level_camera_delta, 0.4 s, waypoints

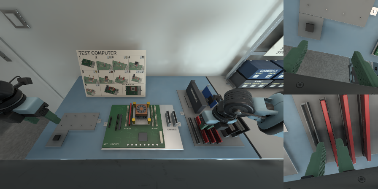R 315 465 179, 0 100 0, 100 0 0, 20. L -375 348 159, 1 100 0, 100 -1 -1, 78. Base. Head 0 50. Camera 525, 0 77 64, 100 0 0

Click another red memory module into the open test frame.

R502525504501500500500 L500500500 B500500500 E500500
